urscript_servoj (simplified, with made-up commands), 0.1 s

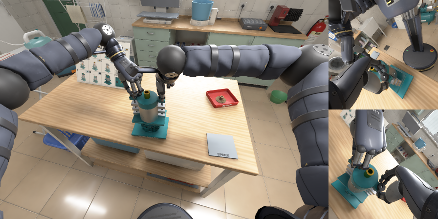R joints 101 28 -92 112 64 -85 84, 525 -43 237, -1 -1 -100, 100 2 -1, 26, tips 16 25 125, 24 66 125, 7 67 125, -10 42 57, -22 42 51. L joints 96 21 -92 59 132 -96 -91, 555 79 236, 0 0 -100, 69 72 0, 26, tips 14 -27 124, 24 -67 125, 5 -67 125, -10 -42 56, -22 -42 51. Torso joints 756. Base. Head -6 48. Camera 130 -9 586, 67 -7 -74, -11 -99 0
right: servoj([1.7604, 0.4947, -1.6033, 1.9473, 1.1137, -1.4867, 1.4594])
right: rq_move(186)
right: set_thumb([0.016, 0.025, 0.125])
right: set_index([0.024, 0.066, 0.125])
right: set_middle([0.007, 0.067, 0.125])
right: set_ring([-0.010, 0.042, 0.057])
right: set_little([-0.022, 0.042, 0.051])
left: servoj([1.6826, 0.3591, -1.6016, 1.0380, 2.3005, -1.6700, -1.5966])
left: rq_move(187)
left: set_thumb([0.014, -0.027, 0.124])
left: set_index([0.024, -0.067, 0.125])
left: set_middle([0.005, -0.067, 0.125])
left: set_ring([-0.010, -0.042, 0.056])
left: set_little([-0.022, -0.042, 0.051])
set_torso([0.756])
set_base([0.000, 0.000, 0.0000])
set_head([-0.1103, 0.8318])

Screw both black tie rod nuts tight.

right: servoj([1.7148, 0.6227, -1.5619, 1.9518, 1.2107, -1.1955, 0.9356])
right: rq_move(166)
right: set_thumb([0.015, 0.022, 0.124])
right: set_index([0.024, 0.071, 0.125])
right: set_middle([0.007, 0.071, 0.125])
right: set_ring([-0.010, 0.042, 0.060])
right: set_little([-0.021, 0.039, 0.055])
left: servoj([1.7026, 0.5286, -1.6186, 1.2947, 2.2629, -1.3383, -1.1591])
left: rq_move(166)
left: set_thumb([0.015, -0.022, 0.124])
left: set_index([0.024, -0.071, 0.125])
left: set_middle([0.005, -0.071, 0.125])
left: set_ring([-0.010, -0.041, 0.062])
left: set_little([-0.022, -0.039, 0.055])
set_base([0.000, 0.000, 0.0003])
